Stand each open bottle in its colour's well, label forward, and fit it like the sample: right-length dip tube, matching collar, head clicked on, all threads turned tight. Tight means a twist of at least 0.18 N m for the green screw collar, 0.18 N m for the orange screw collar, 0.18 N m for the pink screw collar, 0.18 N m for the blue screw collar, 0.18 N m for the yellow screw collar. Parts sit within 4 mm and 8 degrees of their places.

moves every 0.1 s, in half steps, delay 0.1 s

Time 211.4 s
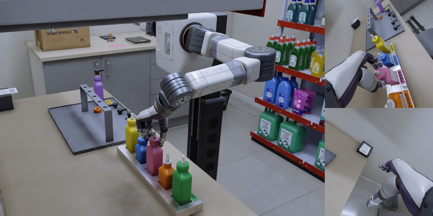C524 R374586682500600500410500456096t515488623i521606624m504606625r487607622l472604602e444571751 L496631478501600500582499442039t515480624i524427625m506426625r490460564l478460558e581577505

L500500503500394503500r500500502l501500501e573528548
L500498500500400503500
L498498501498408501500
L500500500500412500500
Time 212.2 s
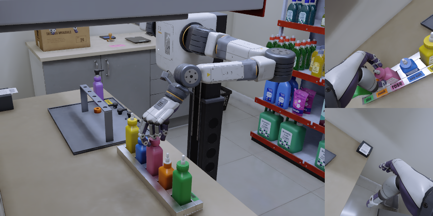C524 R374586682500600500410500456096t515488623i521606624m504606625r487607622l472604602e444571751 L497631478501600501571499571039t515480624i524427625m506426625r490460566l479461559e595580514

L497500497498400501500
L499500498500398500500
L499500498500428500500
L499500498499466498500
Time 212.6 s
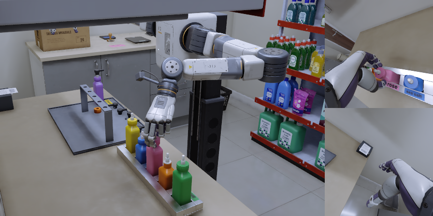C524 R374586682500600500410500456096t515488623i521606624m504606625r487607622l472604602e444571751 L496630478500600501523500597039t515480624i524427625m506426625r490460566l479461559e586577507

hold
hold
hold
hold
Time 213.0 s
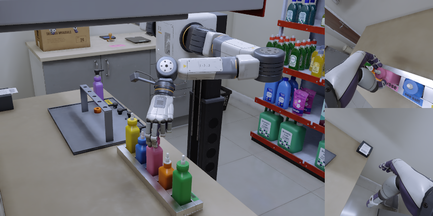C524 R374585682500600500410500456096t515488623i521606624m504606625r487607622l472604602e444571751 L496631478500600500519500598039t515480624i524427625m506426625r490460566l479461559e585577507

Lt500491500i500509500m500510500
Lt500488500i500511500m500512500
Lt500489500i500510500m500507500
Lt501494498i499501499m500502498
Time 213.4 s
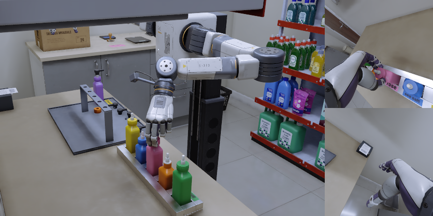C524 R374585682500600500410500456096t515488623i521606624m504606625r487607622l472604602e444571751 L496630478500600500519500598026t515475625i525434626m506434626r490460566l479461559e585577507

Lt502482494i498506497m500507496r500499498l500500498
Lt503471488i497512495m499513493r500500497
L500500500500510500500t503471489i498515496m499515494r500500497l500500497
L500500500500536500500t503471489i498517495m499516494r500500497
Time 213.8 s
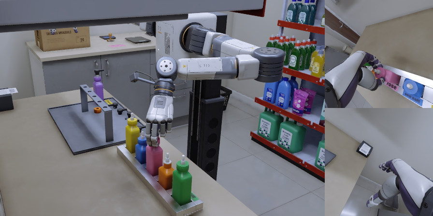C524 R374586682500600500410500456096t515488623i521606624m504606625r487607622l472604602e444571751 L496631478501600500521500598023t515471623i523433625m505434625r490460563l479460557e585577507

L501498502500564500500r500500497l501499498e543518531
L503500500500584500500m500515494r500500497l501499498
L500500500501590502500i498516495r500500497l500499498
L502500499501590502500
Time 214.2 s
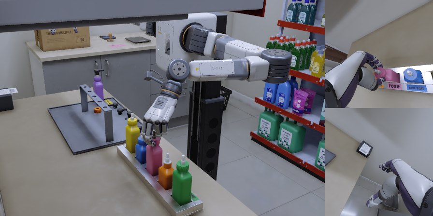C524 R374585682500600500410500456096t515488623i521606624m504606625r487607622l472604602e444571751 L496631478501600500573499568023t516472624i524433625m505435625r490460559l479459554e594580513

L499500498501588502500m500514494r500499497l500500498
L499500498498586501500
L500500500498584501500l500499498
L502500499500588500500
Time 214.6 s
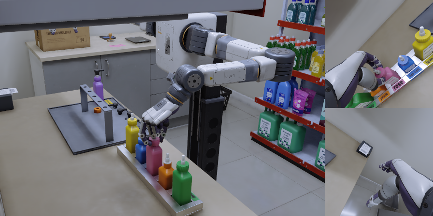C524 R374585682500600500410500456096t515488623i521606624m504606625r487607622l472604602e444571751 L496631478501600499599499514023t516472624i524433625m505435625r490459557l478459552e595579514

L500500500500594500500r500499499
L497500500501598502500
L498500501500598500500
L498500501500600500500t501471489r499499500
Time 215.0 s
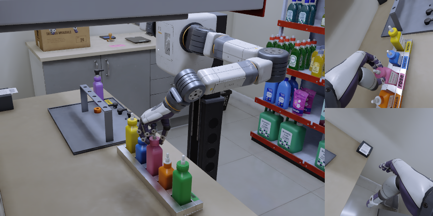C524 R374585682500600500410500456096t515488623i521606624m504606625r487607622l472604602e444571751 L496631478500600499586500448023t515472624i524433625m505435625r490458556l478458551e585577507

L498500501500598500500
L500500500500586500500
L500500500500570500500
L500500500500558500500
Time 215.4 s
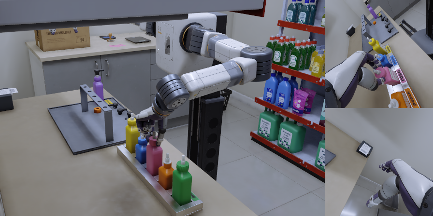C524 R374586682500600500410500456096t515488623i521606624m504606625r487607622l472604602e444571751 L496631478499600500544500410023t515472624i524434625m505435625r490458556l478458551e571575500

L500500500500556500500
Re502500499 L500500500499554498500e451486487
L498500501499554498500
L498500501499544498500
